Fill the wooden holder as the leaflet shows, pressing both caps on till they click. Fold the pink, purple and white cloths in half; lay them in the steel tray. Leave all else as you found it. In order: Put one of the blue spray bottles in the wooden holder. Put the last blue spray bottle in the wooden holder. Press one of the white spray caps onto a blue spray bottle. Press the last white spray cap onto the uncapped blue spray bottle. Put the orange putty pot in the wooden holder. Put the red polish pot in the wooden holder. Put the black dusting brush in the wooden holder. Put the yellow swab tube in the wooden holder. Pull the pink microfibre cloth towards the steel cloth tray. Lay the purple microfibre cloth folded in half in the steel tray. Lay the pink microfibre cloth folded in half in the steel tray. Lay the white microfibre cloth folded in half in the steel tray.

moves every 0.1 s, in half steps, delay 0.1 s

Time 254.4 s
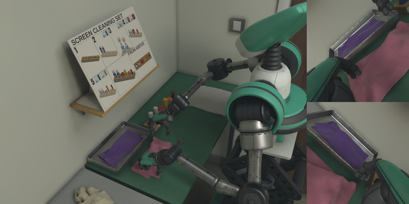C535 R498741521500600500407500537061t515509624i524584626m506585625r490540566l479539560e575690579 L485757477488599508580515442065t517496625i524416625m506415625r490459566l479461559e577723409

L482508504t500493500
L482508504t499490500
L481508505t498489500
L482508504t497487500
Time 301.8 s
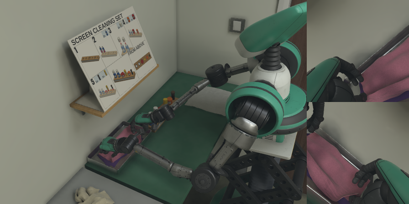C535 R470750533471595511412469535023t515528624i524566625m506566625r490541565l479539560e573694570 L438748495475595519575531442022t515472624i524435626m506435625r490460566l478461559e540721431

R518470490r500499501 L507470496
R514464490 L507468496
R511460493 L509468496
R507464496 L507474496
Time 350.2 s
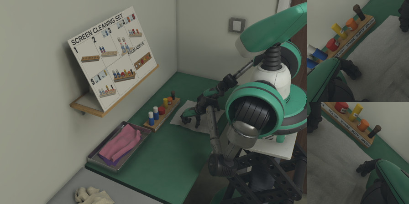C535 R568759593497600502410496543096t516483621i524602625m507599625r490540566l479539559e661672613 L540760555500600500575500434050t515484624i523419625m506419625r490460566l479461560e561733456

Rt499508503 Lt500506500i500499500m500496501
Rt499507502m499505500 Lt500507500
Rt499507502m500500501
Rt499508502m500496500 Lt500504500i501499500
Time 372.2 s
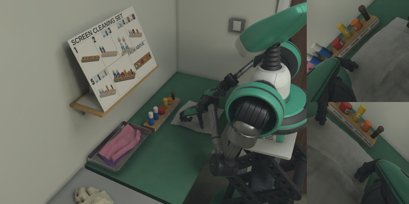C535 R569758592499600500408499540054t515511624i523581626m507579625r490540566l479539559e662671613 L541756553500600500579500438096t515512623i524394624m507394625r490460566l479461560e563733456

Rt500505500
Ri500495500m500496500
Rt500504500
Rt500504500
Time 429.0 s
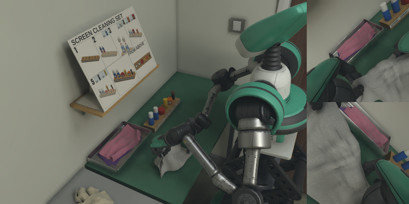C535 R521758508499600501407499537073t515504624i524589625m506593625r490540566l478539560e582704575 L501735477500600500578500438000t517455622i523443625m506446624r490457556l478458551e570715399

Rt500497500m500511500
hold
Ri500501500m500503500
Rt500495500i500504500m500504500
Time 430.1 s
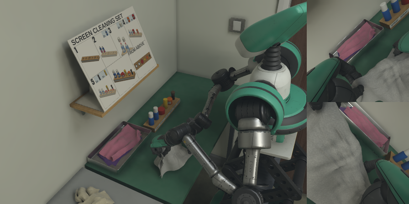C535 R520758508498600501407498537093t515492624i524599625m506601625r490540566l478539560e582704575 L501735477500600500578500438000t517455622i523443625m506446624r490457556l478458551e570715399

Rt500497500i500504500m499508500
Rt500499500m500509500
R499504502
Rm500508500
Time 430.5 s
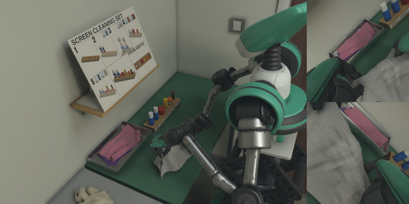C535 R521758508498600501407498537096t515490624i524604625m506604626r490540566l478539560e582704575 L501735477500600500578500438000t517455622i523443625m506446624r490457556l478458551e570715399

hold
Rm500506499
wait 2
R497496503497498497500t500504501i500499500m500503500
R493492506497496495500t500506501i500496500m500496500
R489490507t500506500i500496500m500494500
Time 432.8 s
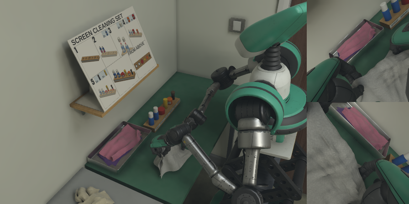C535 R516756511501600500407501536057t515511625i524582625m506584625r490540566l479539560e582703577 L500736477500600500578500438000t517455622i523443625m506446624r490457556l478458551e570715399

Rt500506500i500497500m500496500r500500499l500500499
Rt501512499i499493500m500493499r500500497l500500498
Rt500502500i500497500m500496500r500500501l501500500
Rt500505499i500496499m500496499r500500501
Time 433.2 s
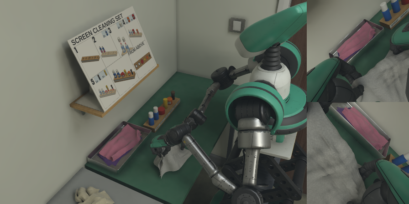C535 R516756511501600500407501536042t516520624i523577625m506578625r490540564l478539558e582703577 L500736477500600500578500438000t517455622i523443625m506446624r490457556l478458551e570715399

Rt499495500i501501500m500500501
Rt499500500i500498500m500498500
Rt500502500m500499500
Rt501510499i499495500m500496499r500501498l500500498
Rt500502500i500499500m500499500r500501500l500500501
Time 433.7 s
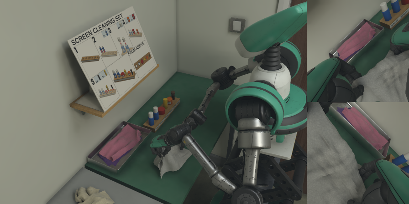C535 R516756511501600500407501536040t515520624i524575625m506575625r490540566l479539559e582703577 L500736477500600500578500438000t517455622i523443625m506446624r490457556l478458551e570715399

Rt500507499i500496500m500495500r500500498l500500499
Rt499498501i501498500m500497501r500500501l500500501
Rt500504500i500497500m500498500
Rt500497501i500499500
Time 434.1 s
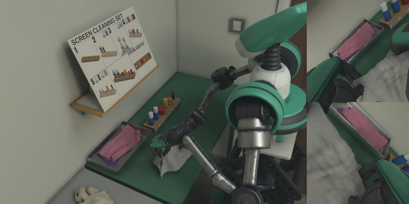C535 R516756511501600500407501536031t515525624i524571625m506571625r490541565l479539559e582703577 L500736477500600500578500438000t517455622i523443625m506446624r490457556l478458551e570715399

Rt500501500i500498500m500497500
Rt500501500i500499500m500498500
Rt501509498i500496499m500495499r500500499l500500499
Rt500501500i500499500m500499500r500500501l501500500
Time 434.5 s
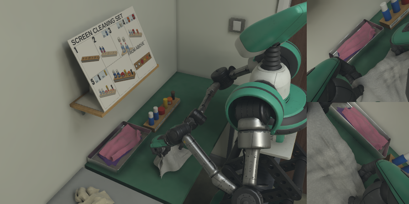C535 R516756511501600500407501536026t515527624i524569625m506569625r490541566l479539559e582703577 L500736477500600500578500438000t517455622i523443625m506446624r490457556l478458551e570715399

Rt500506499i500497500m500497500r500500499l500500499
Rt501511497i499494499m500494498r500500497l500500498
Rt501519494i499490498m499490497l501500497
Rt501516495i499491498m499491497r500500497
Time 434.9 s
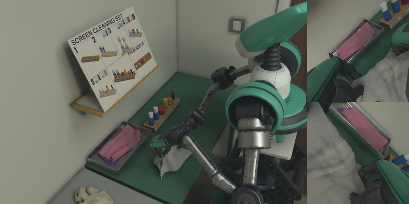C535 R516756511501600500407501536008t516539621i523562624m506562623r490541563l479539557e582703577 L500736477500600500578500438000t517455622i523443625m506446624r490457556l478458551e570715399

Ri499494499r500500497l501501498
Rt500506499i499495499m500495499l500500498
Rt500506498i500495498r500500497l500500498
Ri500494498m500495499r500500497l500500498
Rt500507497i499493498m500494498l500501498
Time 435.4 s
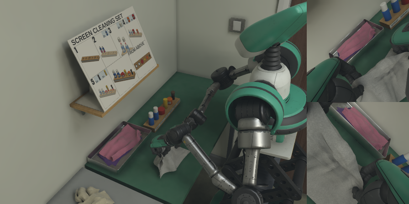C535 R516756511501600500407501536000t517545620i523559624m506558623r490540560l479539555e582703577 L500736477500600500578500438000t517455622i523443625m506446624r490457556l478458551e570715399

Rt500508497r500501498l500501498
Ri499493498m500494498
Rm500494498r499501498l500501499
Rt500509497m500493498r499501499l500501499
Ri499493498
Ri499492498m500493497r500502499l500501499
Rt500511496m500492497
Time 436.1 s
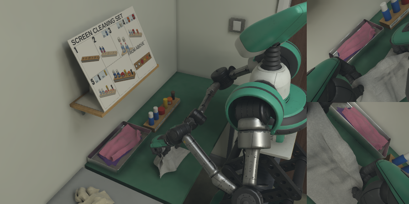C535 R516756511501600500407501536000t517544621i523557625m506557624r490543556l478542551e582703577 L501736477500600500578500438000t517455622i523443625m506446624r490457556l478458551e570715399

Ri499491497
hold
Rt500512495m499491496
hold
R500498502
R500494502 L498498499
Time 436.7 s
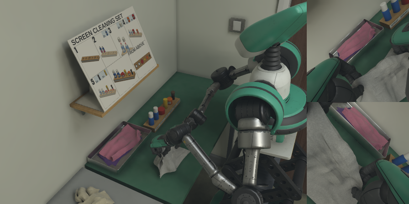C535 R516756511501600500407501536000t517544621i524557625m506557625r490543556l478542551e582703577 L500736477500600500578500438000t517455622i523443625m506446624r490457556l478458551e570715399

R503490503500498500500 L495498497500502500500
R503486503i498491497 L493496496
R503482505 L490496494500502500500
R501478506500498500500 L488494495500502500500
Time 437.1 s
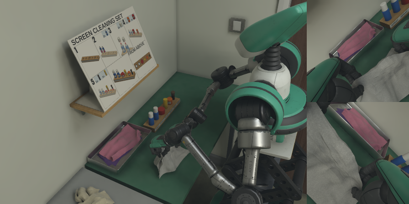C535 R517755511501600500406501535000t517544621i524557625m506557625r490543556l478542551e582702578 L500735476500600500578500437000t517455622i523443625m506446624r490457556l478458551e569714399

R502476508 L486494495
R502472508 L485492497
R502470508500500502500t500513495e496484511 L483490498502500501500
R500468508 L481488498
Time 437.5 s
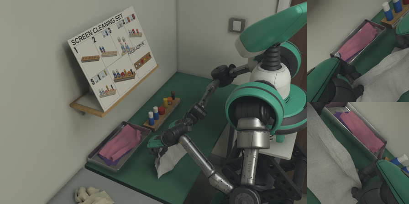C535 R517749513501600499406501534000t517544621i524557625m506557625r490543556l478542551e582700581 L497734475500600500577500436000t517455622i523443625m506446624r490457556l478458551e567714399

R498466509500500502500 L481486498
R496464511 L480486501503500503500
R495462512500500502500i498490496 L478484501503500505500
R492462510503500503500 L478482501503500505500
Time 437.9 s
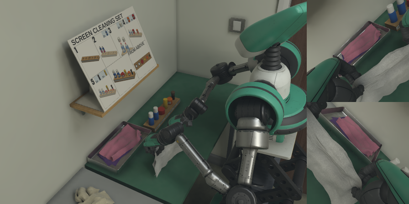C535 R516741514499600500406499534000t518545622i524557625m506557625r490543556l478542551e581697582 L493731476498600502577503436000t517455622i523442625m506446624r490457556l478458551e564714400

R490460509503500505500 L478482501503500505500
R485460508501500506500 L476482502505500505500
R481460508501500506500 L474484502505500505500
R477464507503500505500e488478501 L472486503503500505500
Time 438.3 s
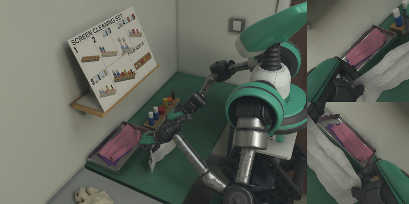C535 R514733516495600501406495533000t518545622i524557625m506557625r490543556l478542551e579694583 L488728477495600505576507436000t518455622i523442625m506447624r490457556l478458551e561714401

R475468508503502505500e488478501 L472486503503500505500
R475472508501502506500 L474488502503500505500
R475476508501500506500m499490496 L474490502503500505500
R474480510502500508500 L474492502503498505500
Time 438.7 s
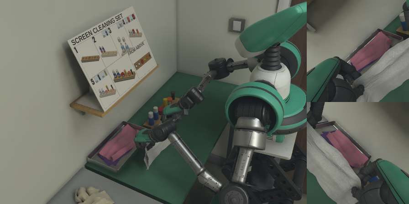C535 R509727517492600503406491534000t518545622i524557625m506557625r490543556l478542551e577690582 L483725478492599508576511436000t518455622i523442625m506447624r490457556l478458551e558713402

R472484511502500508500 L474492502503498503500
R471486509501500506500 L476494502503500503500
R471488509501502506500 L478494501503500503500
R473490508501502506500 L480496503
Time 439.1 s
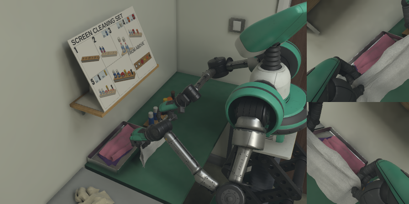C535 R503724518488599504406487533000t518545622i524557625m505556625r490543556l478542551e576689582 L478724479489599510576514437000t518455622i523442625m506447624r490457556l478458551e556713403

R478494509 L482496502501500504500
R481494507501500504500 L486498501
R485496506501500504500 L488498501
R491498504
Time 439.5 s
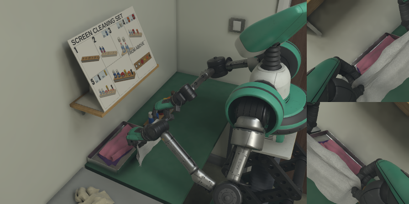C535 R498722519485599505407484533000t518545622i524557625m505556625r490543556l478542551e575688581 L474723479487599511576517437000t518455622i523442625m506447624r490457556l478458551e553713404

R497500503
hold
hold
hold
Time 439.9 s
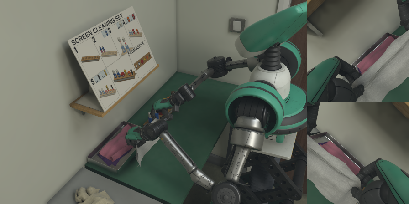C535 R497722520484599505407483533000t518545622i524557625m505556625r490543556l478542551e575688581 L474723479487599511575517437000t518455622i523442625m506447624r490457556l478458551e553713404

hold
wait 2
R497500503 L496500499
R491498504 L490500502
R485498506 L486498503502500501500
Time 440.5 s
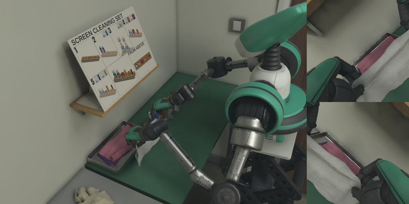C535 R497722520484599505407483533000t518545622i524557625m505556625r490543556l478542551e575688581 L473723479487599511575517437000t518455622i523442625m506447624r490457556l478458551e553713404

R483498506 L482498504
R481498507500500502500 L481498505
R478496509e495490497 L479498507
R476496510e493490497 L477498507
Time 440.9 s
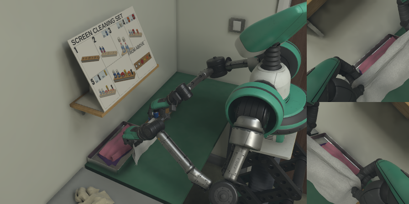C535 R493722521484598506407483533000t518545622i524557625m505556625r490543556l478542551e574686580 L470723481487598512575518437000t518455622i523442625m506447624r490457556l478458551e549712406

R473498508e493492496 L475498508500498502500
R473500508500502502500 L474500510
R472498511 L474498510
R470498513 L474498510500500502500
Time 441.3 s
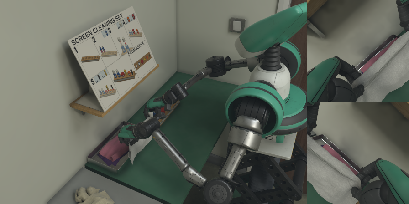C535 R488721522483598506408482534000t518545622i524557625m505556625r490543556l478542551e572685578 L464722483486598512576518437000t518455622i523442625m506447624r490457556l478458551e545712409

R470498513500500502500t500513494 L472498513
R468500514 L470500513
R468502514 L470502513
R466506514 L468504514
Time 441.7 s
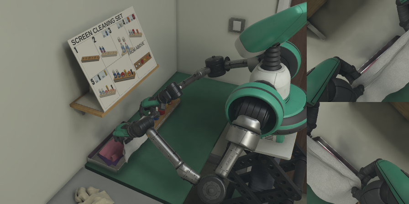C535 R482721525483598507408481534000t518545622i524557625m505556625r490543556l478542551e572685577 L459722485485598512576519437000t518455622i523442625m506447624r490457556l478458551e542712411

R467508516 L469504516
R471510515 L473506515
R476510512 L476508512
R483512508 L481510508
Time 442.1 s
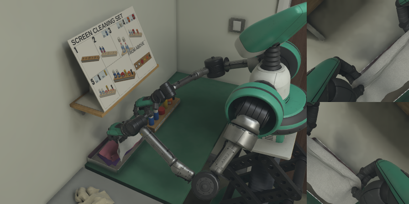C535 R475723528483598507408481534000t518545622i524557625m505556625r490543556l478542551e570684574 L453723488486598512576519437000t517455622i523442625m506447624r490457556l478458551e537711416

R491514504 L487512507
R495518503 L491512506
R495520503e500500498 L493516504500500500500
R497522503 L495518503
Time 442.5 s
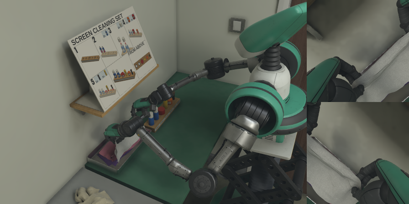C535 R473726529482598507408481533000t518545622i524557625m505556625r490543556l478542551e570685573 L449726490485598512576519438000t517455622i523442625m506447624r490457556l478458551e536712418

R497520503498500499500 L497520503
R499520502 L499518502500500498500
R499518502 L498516500
R500516500 L498514500
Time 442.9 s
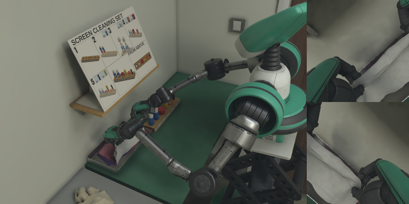C535 R472731529483598506407482534000t518545622i524557625m505556625r490543556l478542551e570687572 L449730490486598512576518437000t517455622i523442625m506447624r490457556l478458551e536712419

R500514500 L500512500
L500506500
L500502500
hold
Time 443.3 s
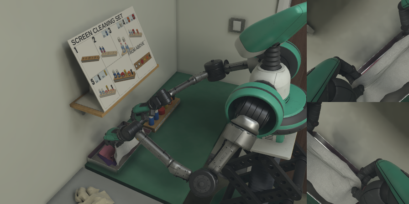C535 R472733529483598506407482534000t518545622i524557625m505556625r490543556l478542551e570687572 L448732490486598512576518437000t517455622i523442625m506447624r490457556l478458551e536713419

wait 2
R502502500 L502502500
R502504500 L500504500
R500506500 L500506502498500500500
R500508502 L499508502
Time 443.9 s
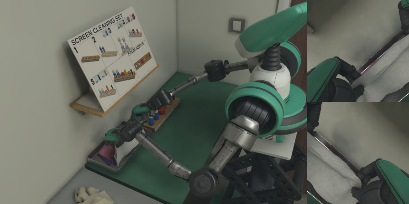C535 R472734529483598506408482534000t518545622i524557625m505556625r490543556l478542551e571688572 L448733490486598512576518437000t517455622i523442625m506447624r490457556l478458551e537713419

R500510500501500498500 L499510502
R500510500 L499510504500502498500
R500510500 L495508505
R500510500 L491508506
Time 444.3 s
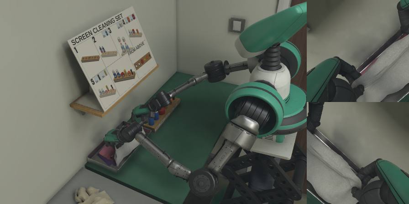C535 R472736530484599506407483534000t518545622i524557625m505556625r490543556l478542551e571688571 L448735491487599511575517437000t517455622i523442625m506447624r490457556l478458551e536713420

R499512502 L488508509498500499500
R497512503498500499500 L486508510
R495514503 L486508510
R493514504 L486510510
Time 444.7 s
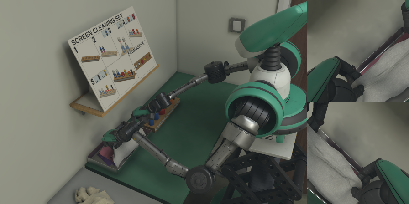C535 R471739530485599505407484534000t518545622i524557625m505556625r490543556l478542551e571689570 L445737493488599510576515436000t517455622i523442625m506447624r490457556l478458551e534713424

R491514504500500498500 L486512510500500498500
R491514506 L484510512498500499500
R491514506 L484510510
R491514506500500498500 L484512510
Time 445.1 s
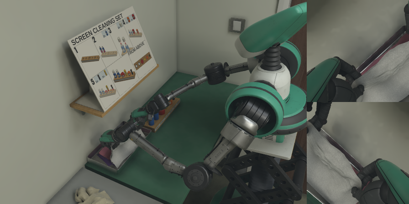C535 R469742531486599505407485534000t518545622i524557625m505556625r490543556l478542551e570690568 L442740495489599509576514436000t517455622i523442625m506447624r490457556l478458551e532713427

R491512504 L486514510500500500500
R493512504 L488512509500500498500
R493512506 L489512507
R493510506500500498500 L489512507
